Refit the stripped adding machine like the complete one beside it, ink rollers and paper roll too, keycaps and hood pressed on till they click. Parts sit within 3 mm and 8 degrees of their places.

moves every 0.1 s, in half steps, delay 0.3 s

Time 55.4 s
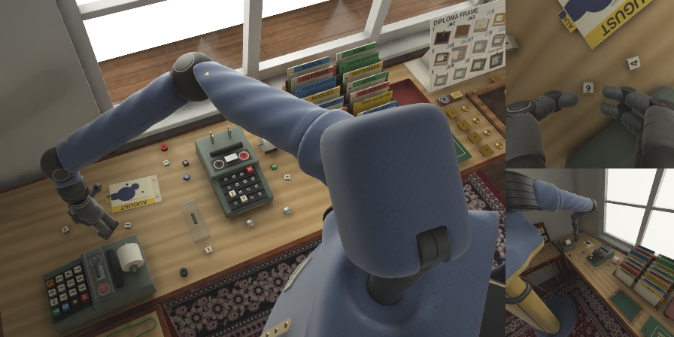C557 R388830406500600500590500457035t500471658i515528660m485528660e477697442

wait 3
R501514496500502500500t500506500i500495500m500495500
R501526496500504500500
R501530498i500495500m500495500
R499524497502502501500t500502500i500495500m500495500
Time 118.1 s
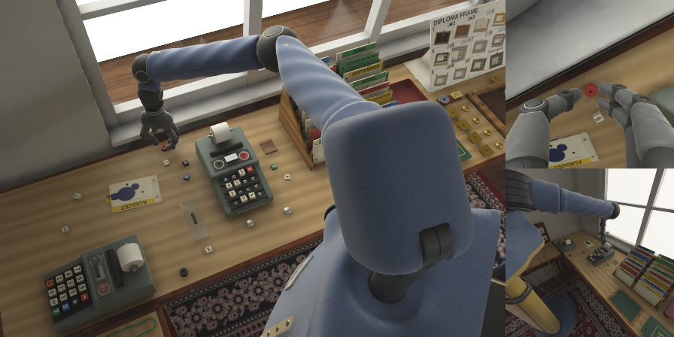C557 R432830492500600500599500489028t500474677i515524678m485524678e529699471

R501508498
hold
hold
hold
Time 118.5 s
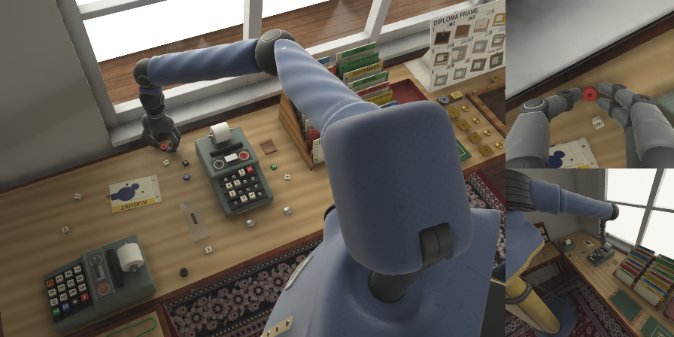C557 R432833492500600500599500489028t500474677i515524678m485524678e528701470

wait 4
Rt500505500i500495500m500495500
hold
Rt500505500i500495500m500495500
Rt500505500i500495500m500495500
Rt500505500i500495500m500495500
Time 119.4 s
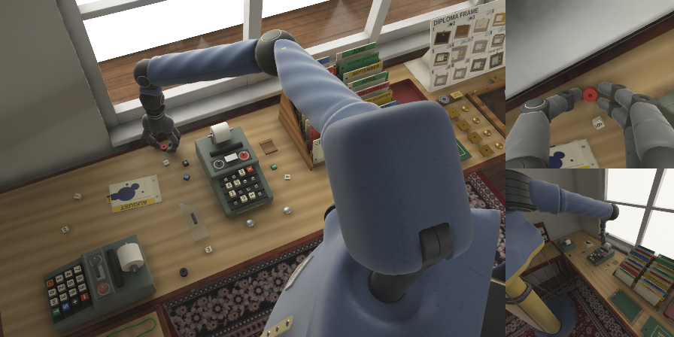C557 R432833492500600500599500489021t500478677i515521678m485521678e528701470

Rt500501500i500498500m500495500
R501498496t500502499i500498499m500499499
Rt500505497i500496498m500497498
Rt500507497
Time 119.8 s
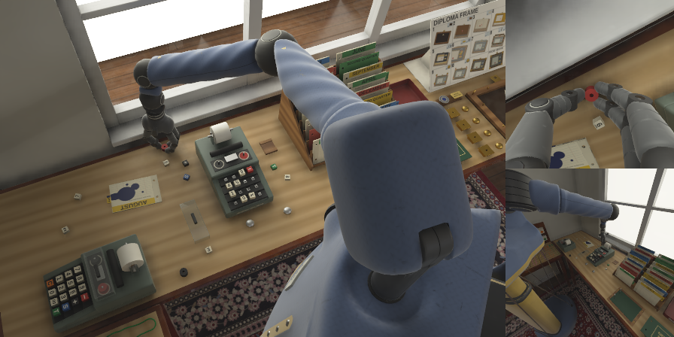C557 R432833492500600500599500489014t500481677i515518679m485517679e528701470

Rt500506498
hold
Ri500495499m500496499
hold
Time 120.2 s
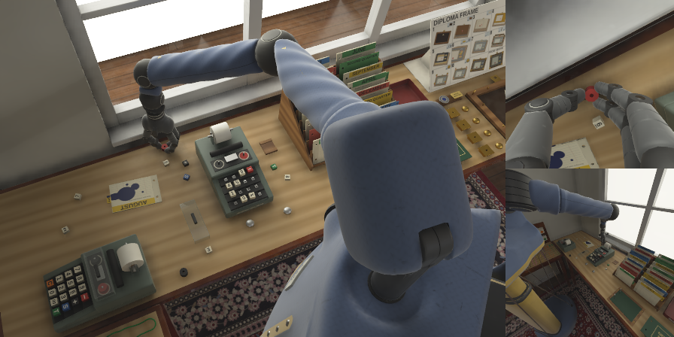C557 R432833492500600500599500489013t500482676i515517678m485517678e528701471

hold
R501490498i500495498
R501478498
R501462496
R505452491
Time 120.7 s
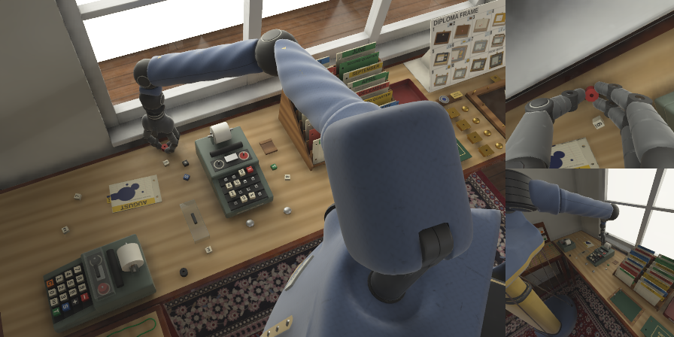C557 R432833492500600500599500489013t500482676i515517678m485517678e528701471

R514442479500502500500
R521440463500506500500
R539438442498510499500
R556440424498514499500
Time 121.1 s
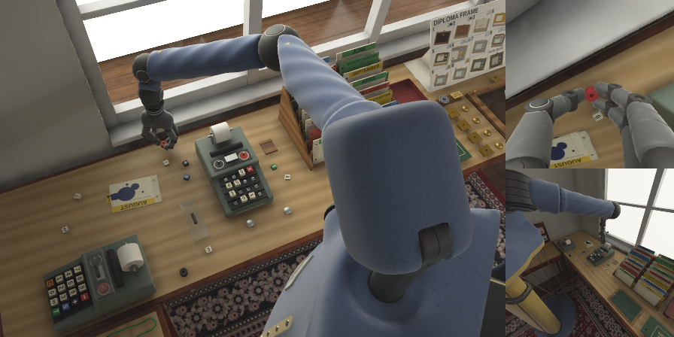C557 R433823490500600500599500489013t500482676i515517678m485517678e532696473

R576442414498518499500
R594448412498522499500
R608452421498524499500e597470519
R620458436499526497500e600464516
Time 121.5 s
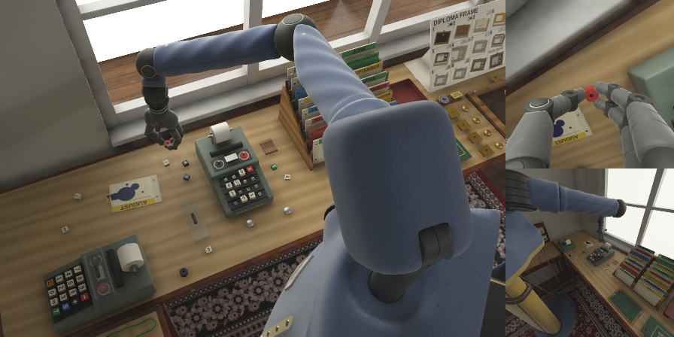C557 R444810476499600501598501479013t500482676i515517678m485517678e547691478

R629466458497526497500
R632474480496526499500
R632484504498524499500
R631492520498524499500
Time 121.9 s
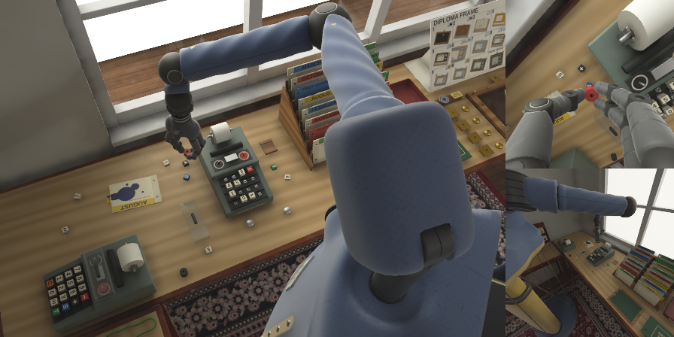C557 R465801463499600501593501463013t500482676i515517678m485517678e569684481

R614498531498520499500
R596506533499516497500
R569516528499512497500
R546524520498508499500
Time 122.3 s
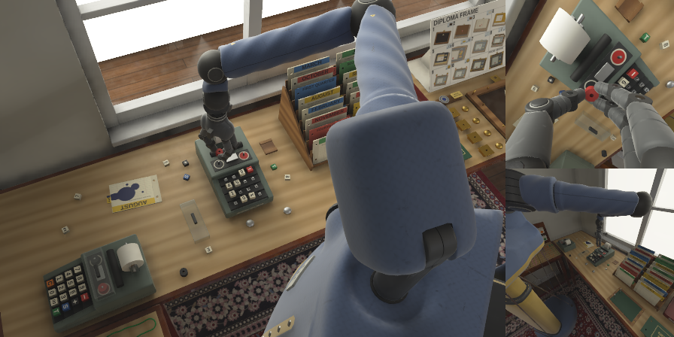C557 R492798465499600501585501448013t500482676i515517678m485517678e595676480

R522524510
R511520504
hold
R503502497
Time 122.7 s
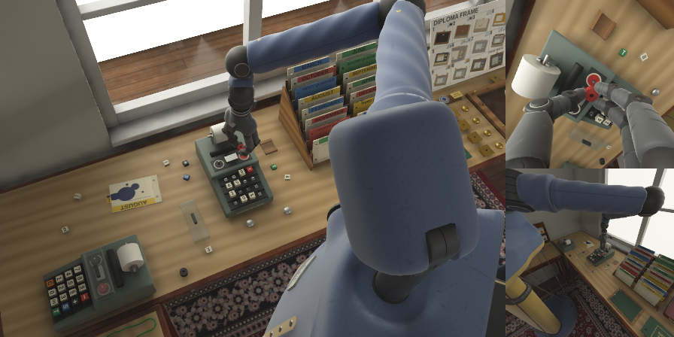C557 R506802471500600500581500441013t500482676i515517678m485517678e603673479

hold
hold
hold
hold
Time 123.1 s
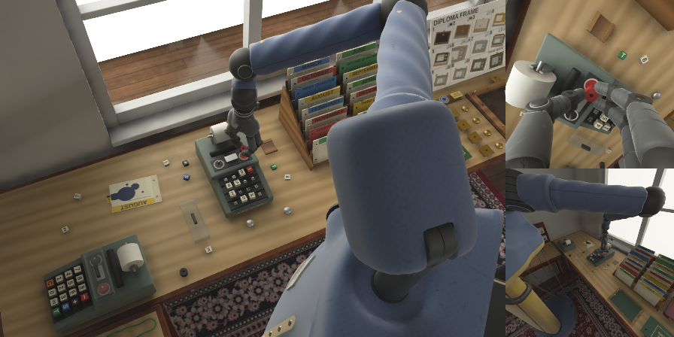C557 R506804471500600500581500441013t500482676i515517678m485517678e604673479

hold
R501502498501500498500
R501506498
R501510498501500498500
R503512499501500498500
R503514497501500498500
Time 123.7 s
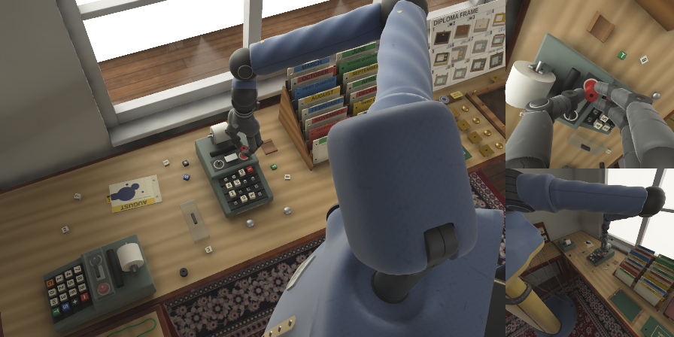C557 R506804471500600500581500441013t500482676i515517678m485517678e603674479

R503516497501500498500
R501516498
R501514498
R501510496
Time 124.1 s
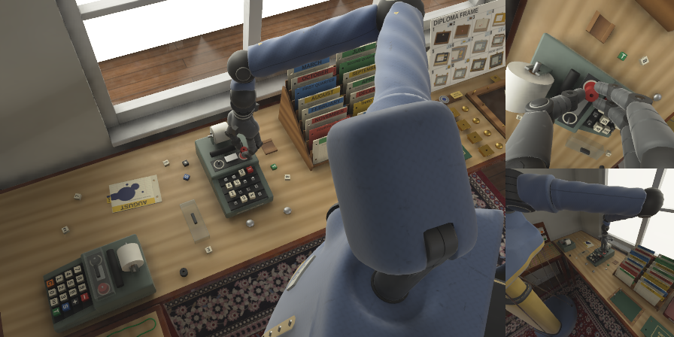C557 R507807471502600500581498441013t500482676i515517678m485517678e601675479

R501508496
R499506497
hold
R501500498
